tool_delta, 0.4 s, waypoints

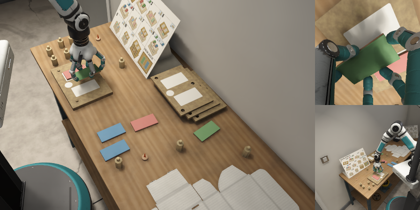R -263 902 925, 0 100 1, -59 -1 80, 48, tips 0 -35 147, 57 -19 146, 17 25 146, -17 26 146, -54 -18 146. Base. Camera 984, 3 77 64, 100 -4 0

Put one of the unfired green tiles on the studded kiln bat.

R525475510500501508486t500514495i482507498m498484494r502484494l517506498
